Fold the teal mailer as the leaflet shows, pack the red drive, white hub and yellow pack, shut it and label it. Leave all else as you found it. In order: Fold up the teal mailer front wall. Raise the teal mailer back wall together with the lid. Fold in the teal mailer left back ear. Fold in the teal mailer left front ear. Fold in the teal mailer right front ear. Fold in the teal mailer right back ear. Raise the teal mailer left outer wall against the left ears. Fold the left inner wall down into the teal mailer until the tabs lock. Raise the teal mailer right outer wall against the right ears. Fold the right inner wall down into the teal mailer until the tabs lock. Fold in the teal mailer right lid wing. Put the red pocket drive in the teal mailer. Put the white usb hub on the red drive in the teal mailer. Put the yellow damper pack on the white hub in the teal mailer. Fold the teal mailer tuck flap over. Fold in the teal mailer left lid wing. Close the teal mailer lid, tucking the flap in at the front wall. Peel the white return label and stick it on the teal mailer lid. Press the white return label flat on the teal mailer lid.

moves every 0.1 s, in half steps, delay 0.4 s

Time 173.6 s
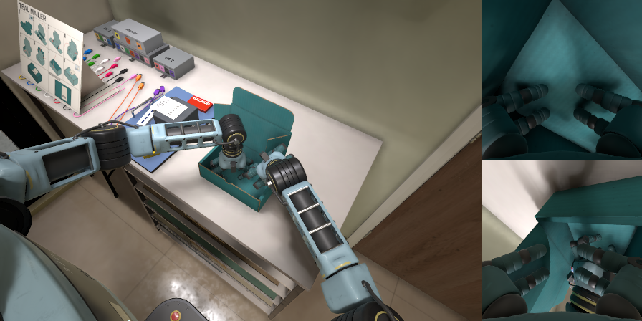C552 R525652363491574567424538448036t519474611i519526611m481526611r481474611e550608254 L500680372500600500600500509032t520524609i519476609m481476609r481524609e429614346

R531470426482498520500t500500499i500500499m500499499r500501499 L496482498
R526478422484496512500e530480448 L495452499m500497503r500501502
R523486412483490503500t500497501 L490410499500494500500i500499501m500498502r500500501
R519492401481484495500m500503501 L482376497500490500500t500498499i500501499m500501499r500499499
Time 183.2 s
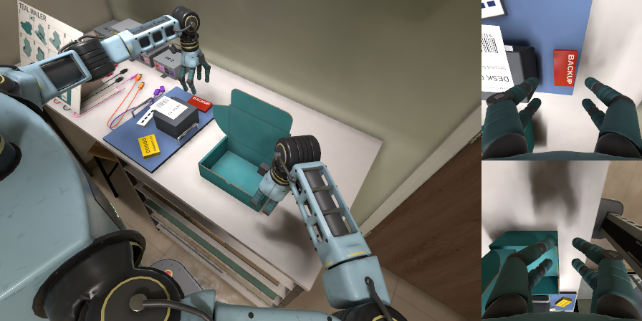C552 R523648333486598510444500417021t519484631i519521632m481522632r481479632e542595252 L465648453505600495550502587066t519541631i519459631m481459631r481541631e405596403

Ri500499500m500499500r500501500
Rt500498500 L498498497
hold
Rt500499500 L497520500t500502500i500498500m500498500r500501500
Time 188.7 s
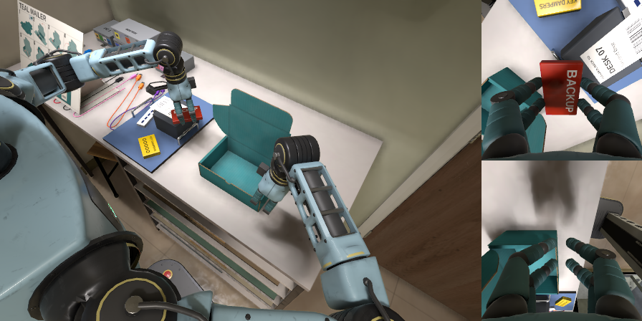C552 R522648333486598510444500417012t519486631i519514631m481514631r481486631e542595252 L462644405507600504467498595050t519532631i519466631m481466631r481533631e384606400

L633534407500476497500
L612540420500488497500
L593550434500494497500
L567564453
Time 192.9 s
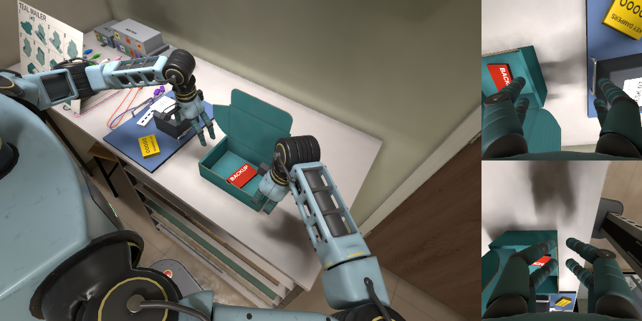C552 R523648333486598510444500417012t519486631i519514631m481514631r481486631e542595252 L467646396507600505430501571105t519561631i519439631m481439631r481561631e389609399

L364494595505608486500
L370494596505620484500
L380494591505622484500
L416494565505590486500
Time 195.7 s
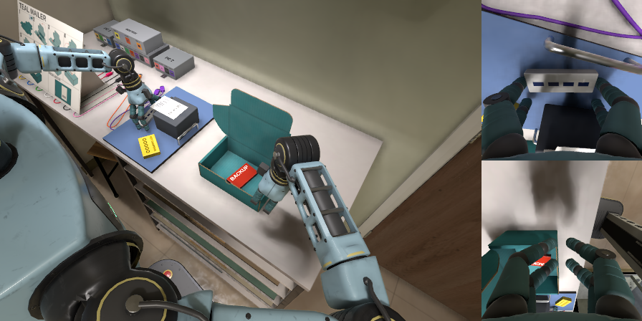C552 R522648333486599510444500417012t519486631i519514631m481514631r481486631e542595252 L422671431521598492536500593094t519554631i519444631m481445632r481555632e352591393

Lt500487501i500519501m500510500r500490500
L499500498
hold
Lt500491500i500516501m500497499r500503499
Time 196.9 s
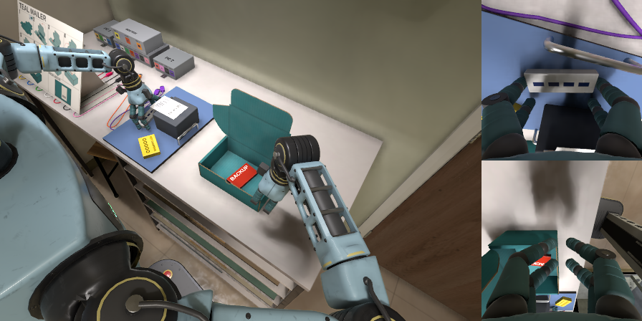C552 R522648333486599510444500417012t519486631i519514631m481514631r481486631e542595252 L422671431521598492536500593095t519555631i519444631m481448632r481552632e352591393

Lt500488501i500519501m500505500r500495500
Lt500491501i500515501m500497500r500503500
Lt500493501i500511501m500492500r500508500
Lt500499500i500503500m500484498r500516498
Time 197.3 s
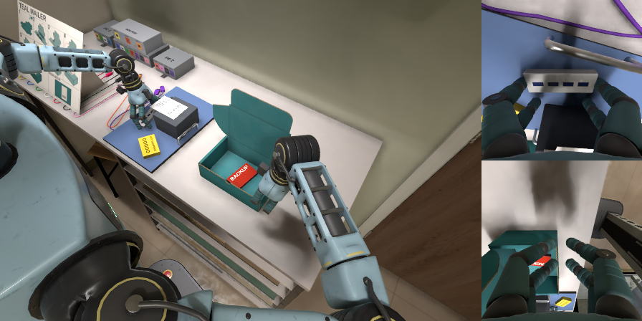C552 R522648333486599510444500417012t519486631i519514631m481514631r481486631e542595252 L422671431521598492536500593091t519552631i519445631m481460633r481540633e352591393

L498494497
L498484497t500498500i500506501m500492499r500507499
L496470495t500493501i500512502m500503501r500497501
L492454493t500489501i500518502m500512501r500488501
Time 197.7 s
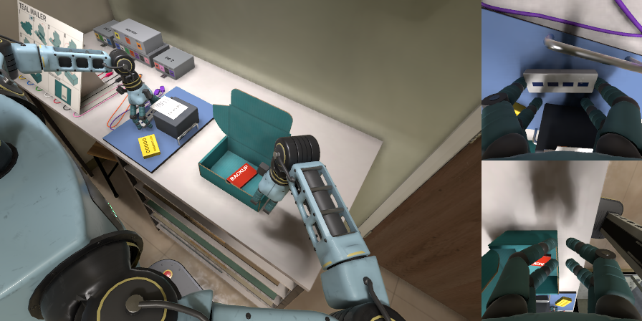C552 R522648333486599510444500417012t519486631i519514631m481514631r481486631e542595252 L422671431521598492536500593092t519552631i519444631m481459633r481541633e352591393

L487436492t500486501i500522502m500516501r500484501
L479420488m500513500
L475410486t500487501i500520502m500506500r500494500
L475404483t500491501i500515502m500497500r500503500
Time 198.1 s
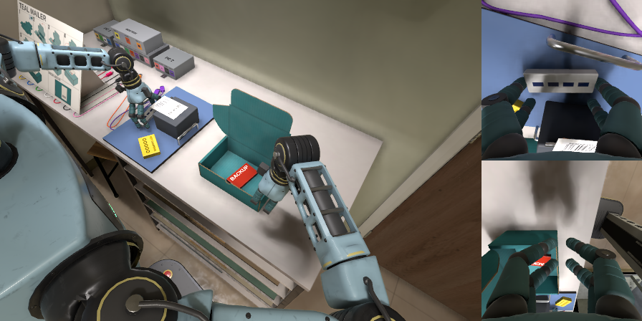C552 R522648333486599510444500417012t519486631i519514631m481514631r481486631e542595252 L422669431521598492536500593092t519553631i519444631m481451632r481549632e351590393

L486406481500498500500t500493501i500512502m500492500r500508500
L504414475500490500500t500494500i500510501m500490499r500510499
L529434466500480500500t500495500i500509501m500491499r500509499
L556456454498468501500t500496500i500508501m500493499r500507499
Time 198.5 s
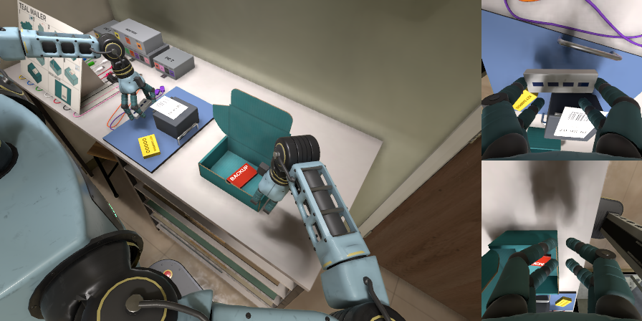C552 R522648333486599510444500417012t519486631i519514631m481514631r481486631e542595252 L418656429521598493536499593091t519552631i519445631m481464632r481536633e348582391

L582476439498454501500t500496501i500507501m500495500r500505500
L609490425499440498500t500496501i500506501m500496500r500504500
L633498411500428497500r500503500
L654500402500418497500t500494501i500510501m500502500r500498500e607634550
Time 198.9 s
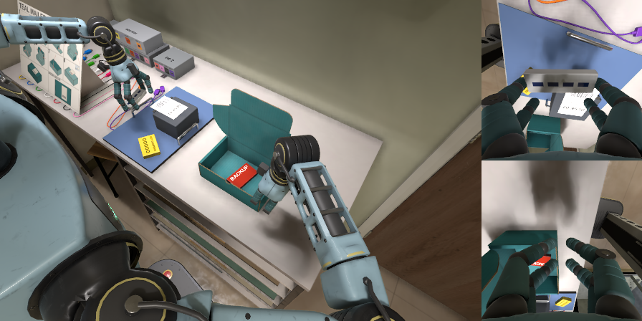C552 R522648333486599510444500417012t519486631i519514631m481514631r481486631e542595252 L420643425521598495530499596092t519553630i519444631m481455632r481545632e345574388

L664502396500416497500t500490501i500516501m500509500r500491500e648640550
L669500395502418499500t500486501i500522501m500515500r500485500
L669504395502426499500
L667508397500436497500t500489501i500516501m500504500r500496500
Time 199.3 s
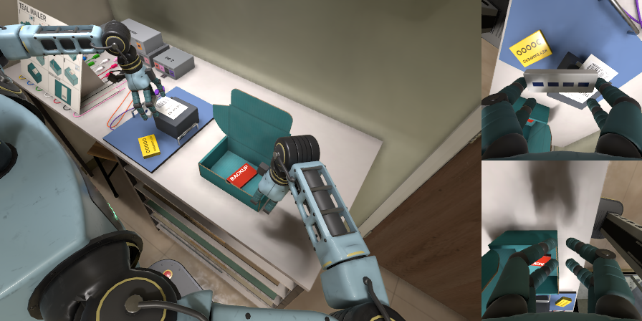C552 R522648333486599510444500417012t519486631i519514631m481514631r481486631e542595252 L437642414521598501497500600093t519553631i519444631m481451632r481549632e350583392

L664516399500444497500t500491501i500513502m500496500r500504500
L659524402500452497500t500493501i500510501m500492500r500508500
L651532408500462497500t500494501i500509502m500491500r500509500
L637536416500474497500t500495501i500508502m500492500r500508500
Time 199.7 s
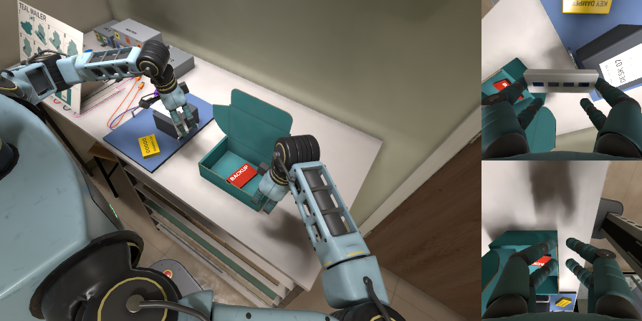C552 R523648333486599510444500417012t519486631i519514631m481514631r481486631e542595252 L464643398518598511454499589091t519553631i519445631m481463632r481537632e376605399

L621538425500484497500t500496501i500507502m500494500r500506500
L603540434i500506501m500495500r500505500
L581550448t500494501i500511501m500501500r500499500
L555564464t500490501i500517501m500508500r500492500
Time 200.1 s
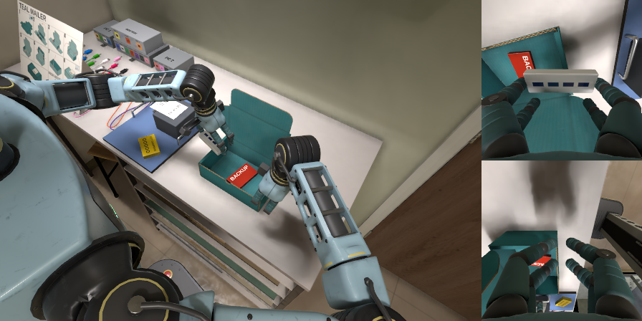C552 R523648333486599510444500417012t519486631i519514631m481514631r481486631e542595252 L490647383515598516432499574092t519553631i519444631m481456632r481544632e408614394

L531578482t500486501i500523501m500515500r500485500
L514586492t500485501m500514500
L504580499t500488501i500518502m500506500r500494500
L500562500t500491501i500514502m500497500r500503500
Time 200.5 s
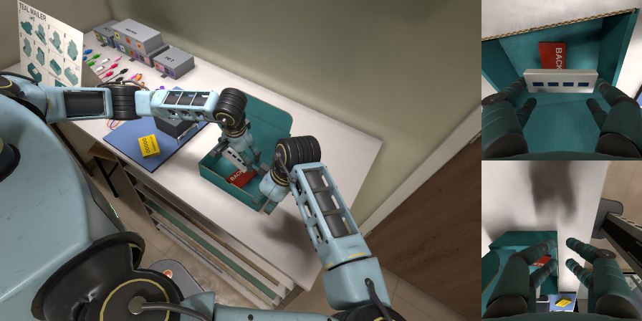C552 R523648333486598510444500417012t519486631i519514631m481514631r481486631e542595252 L507654373514597517429498570092t519553631i519445631m481452632r481548632e426615385

L497540502t500495500i500507501m500496500r500504500
L496522501t500500501i500501500m500499500r500501500
L496512501t500502500i500498500m500499500r500501500
Lt500504500i500497500m500497500r500503500
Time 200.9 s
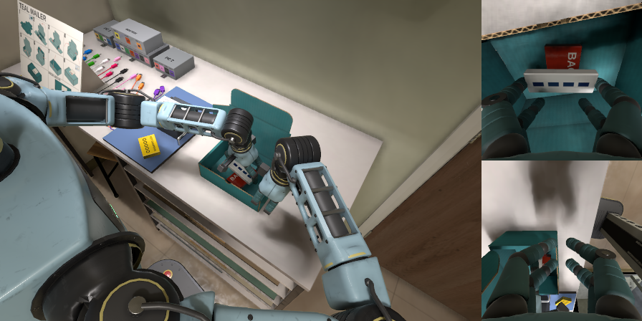C552 R523648333486598510444500417012t519486631i519514631m481514631r481486631e542595252 L511666371515597517429499570091t519553631i519445631m481465632r481536632e428618380

Lt500510500i500490500m500484500r500516500
Lt500513500i500490500m500476499r500524499
Lt500508500i500493500
Lt500501500i500500501
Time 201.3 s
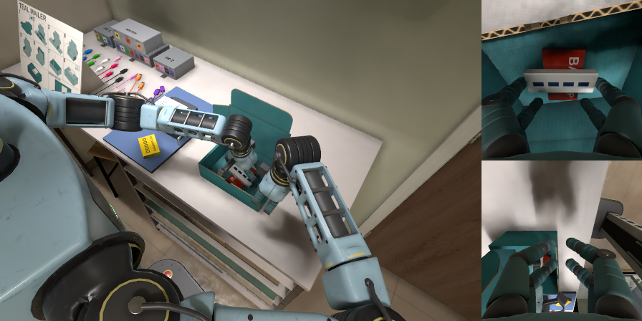C552 R523648333486598510444500417012t519486631i519514631m481514631r481486631e542595252 L511670371515597517429499570095t519555631i519443631m481462632r481538632e428619379

Lt500497500m500494499r500506499
hold
Li500502500
hold
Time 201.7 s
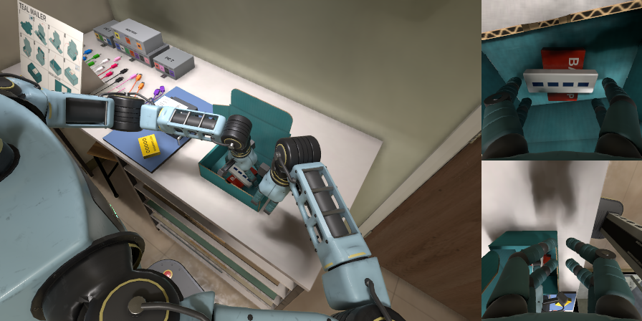C552 R523648333486598510444500417012t519486631i519514631m481514631r481486631e542595252 L511671371515597516429499570112t519566631i519434631m481441632r481559632e427620379

L496500501
hold
hold
L496498501
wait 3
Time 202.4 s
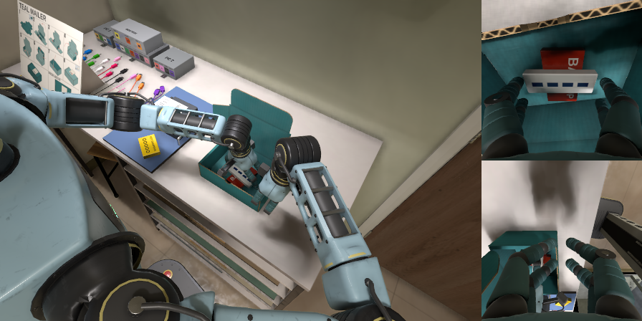C552 R523648333486598510444500417012t519486631i519514631m481514631r481486631e542595252 L510671371515597516429499570110t519563631i519437631m481437631r481563631e427620380

L497468500
L496436501
L485408506
L466400518t500495500i500504500m500504500r500496500
L432414535t500496502i500506502m500505502r500495502
L398432558t500496500i500504500m500504500r500496500
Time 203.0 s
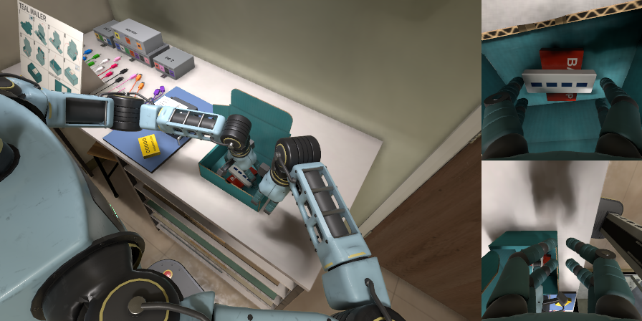C552 R523648333486598510444500417012t519486631i519514631m481514631r481486631e542595252 L510670371515597516429499570110t519563631i519437631m481437631r481563631e427619380

L363454577t500496501i500505501m500505501r500495501
L335468590t500499499i500500499m500501499r500499499
L322478592t500498501i500505501m500504501r500496501
L318484587500502503500t500502499i500498499m500498499r500503499
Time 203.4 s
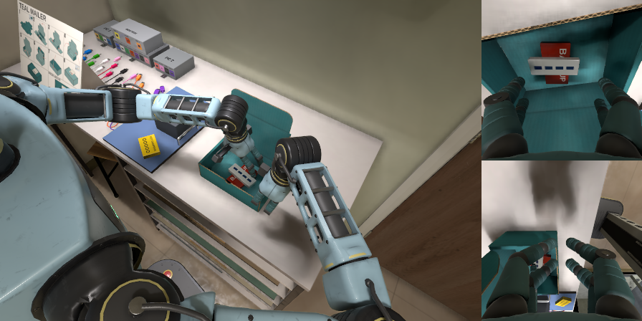C552 R523648333485598510444500417012t519486631i519514631m481514631r481486631e542595252 L506655374516597517429500570104t519560631i519440631m481440632r481561632e425616385

L325490572499506506500r500502499
L329496554496514508500
L332498535494526512500
L331500517492536516500
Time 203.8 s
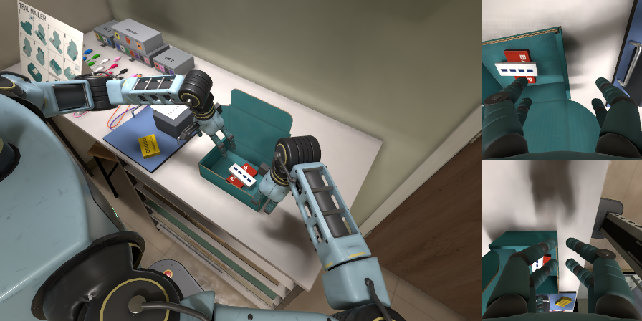C552 R523648333485598510444500417012t519486631i519514631m481514631r481486631e542595252 L483649387517597516429500570098t519557632i519443632m481443632r481557632e402615395

L333500499490548520500
L342500488487552522500
L385498485489540518500
L436498490493522510500
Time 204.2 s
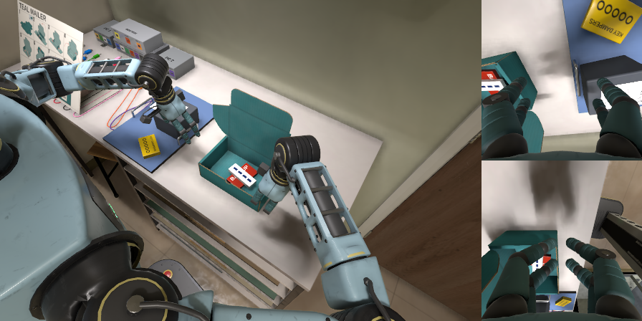C552 R523648333486598510444500417012t519486631i519514631m481514631r481486631e542595252 L455648397515598514434500575101t519559631i519441631m481441631r481559631e372607397

L476498495
hold
hold
hold
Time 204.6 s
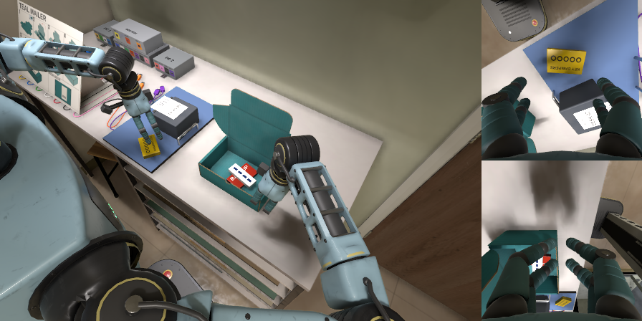C552 R522648333486598510444500417012t519486631i519514631m481514631r481486631e542595252 L430648396508600505455499589102t519559631i519441631m481441631r481559631e350585392

hold
hold
L499500496
hold
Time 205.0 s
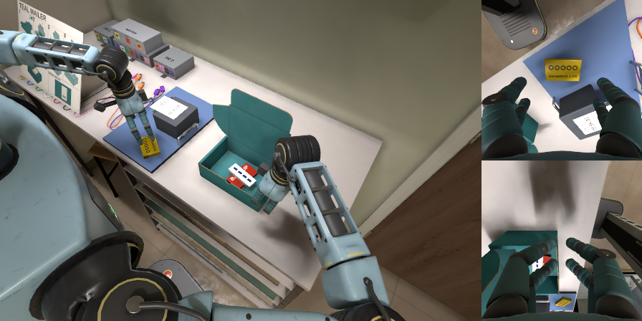C552 R523648333486598510444500417012t519486631i519514631m481514631r481486631e542595252 L427648396506600503458499591102t519559631i519441631m481441631r481559631e348582391

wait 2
L497540500500502500500
L498580501
L497610502
L498612501
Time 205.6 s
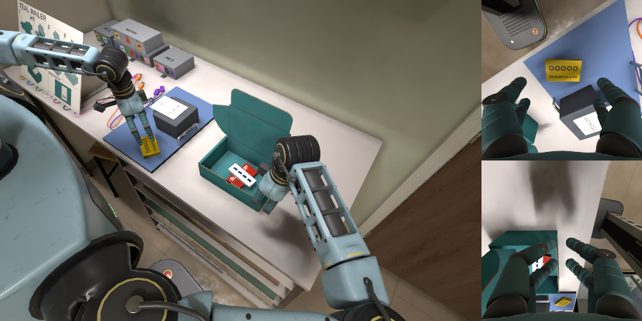C552 R523648333486598510444500417012t519486631i519514631m481514631r481486631e542595252 L427648396506600503458499591102t519559631i519441631m481441631r481559631e348582391

L497592500
L499566498
L498536497
hold
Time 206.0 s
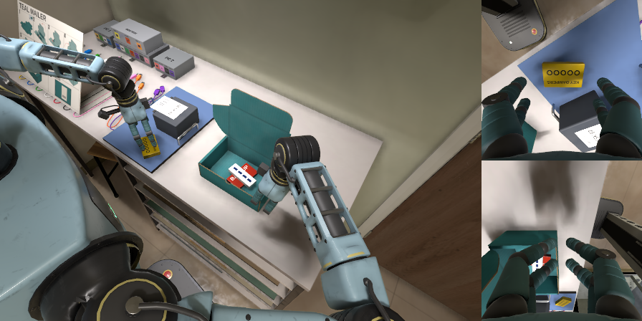C552 R522648333486598510444500417012t519486631i519514631m481514631r481486631e542595252 L427658396506600503459500591102t519559631i519441631m481441631r481559631e349586392

hold
L499502498t500494500i500505500m500505500r500495500
hold
Li500505500r500495500
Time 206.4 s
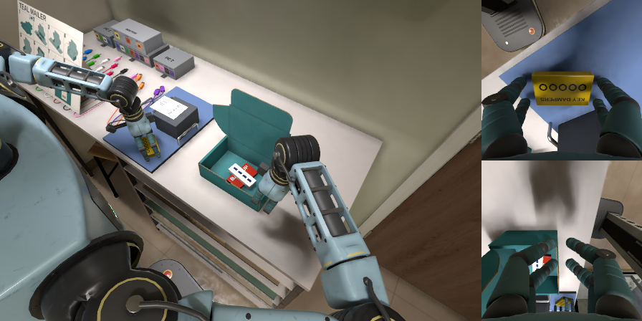C552 R522648333486598510444500417012t519486631i519514631m481514631r481486631e542595252 L427670396506600503459500591102t519559631i519441631m481441631r481559631e351592392

Lt500495500i500505500m500504500r500495500
Lt500494500i500505500m500504500r500495500
Li500505500m500504500r500495500
Lt500499500i500500499m500504500r500495500
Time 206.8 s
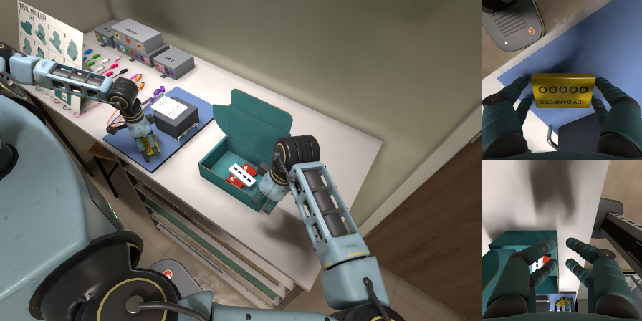C552 R523648333486598510444500417012t519486631i519514631m481514631r481486631e542595252 L427671396506600503459499591094t519555631i519444631m481444631r481556631e351593392

Lt500497500i500503500m500502500r500498500
Lt500493501i500511501m500509501r500491501
Lt500488501i500519502m500516501r500484501
Lt500487501i500521501m500519501r500482501
hold
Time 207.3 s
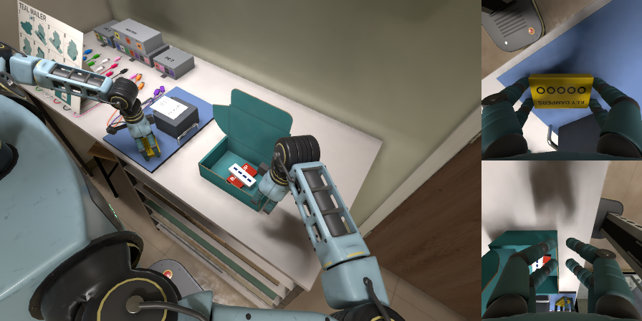C552 R523648333486598510444500417012t519486631i519514631m481514631r481486631e542595252 L427671396506600503459499591086t519550631i519447630m481448631r481550631e351593392

L500500497t500488500
hold
hold
L499500498
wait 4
L500500500
hold
hold
hold
L499488498
L499474498
L499442498
L500414497
L503384498
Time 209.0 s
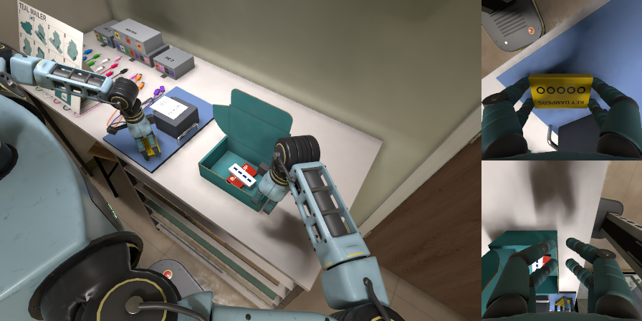C552 R523648333486598510444500417012t519486631i519514631m481514631r481486631e542595252 L427671396506600503459500591083t519548631i519449631m481449631r481549631e351593392

L512374496499498498500
L546390498499492498500
L587420500498482501500e580584538
L635456507498472501500e644634548
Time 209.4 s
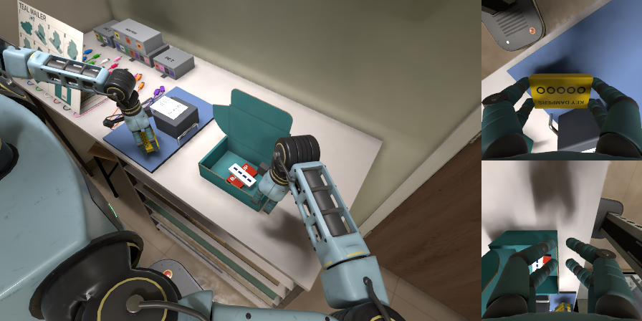C552 R522648333486598510444500417012t519486631i519514631m481514631r481486631e542595252 L427662397506600503459499591083t519548631i519449631m481449631r481549631e350589392

L669482510500462500500
L682498490500462500500
L678506461502466499500e697564511
L668512428502472499500e684536496
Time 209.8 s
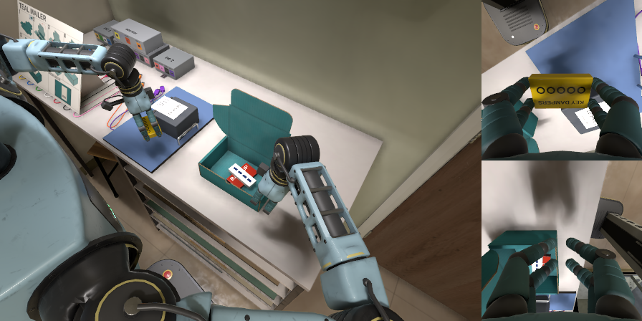C552 R522648333486599510444500417012t519486631i519514631m481514631r481486631e542595252 L435645397506600503454500589083t519548631i519449631m481449631r481549631e353590394

L663518407503478498500e676522479
L656524398502484499500
L652528396502488499500
L638530403
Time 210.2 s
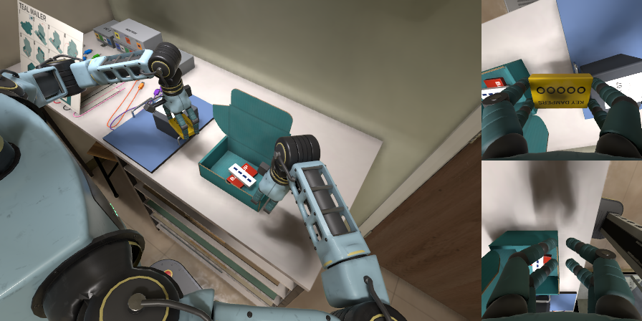C552 R523648333486599509444500417012t519486631i519514631m481514631r481486631e542595252 L463645396505600503437500577083t519548631i519449631m481449631r481549631e383608399

L622530413
L598534430
L574540445
L548560464
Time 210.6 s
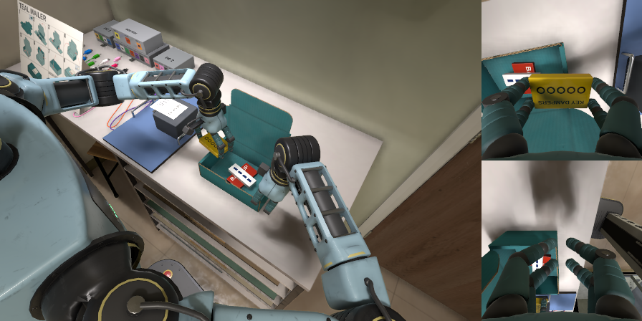C552 R523648333486599510444500417012t519486631i519514631m481514631r481486631e542595252 L489649380503600504430499571083t519548631i519449631m481449631r481549631e411612395

L526576478
L510572490
L502554496t500491501i500515501m500514501r500488501
L499532498500500497500t500497500i500505500m500505500r500496500
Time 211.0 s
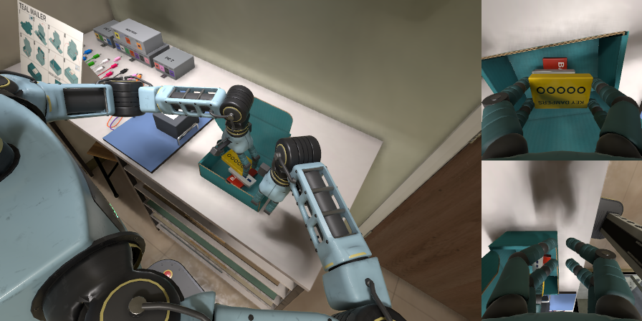C552 R523648333486598510444500417012t519486631i519514631m481514631r481486631e542595252 L505655369503600505429499570083t519548631i519449631m481449631r481549631e428612385

Lt500501500i500499500m500499500r500501500
L497508500t500503500i500497500m500497500r500503500
Lt500505500i500495500m500495500r500505500
Lt500510500i500491500m500491500r500509500
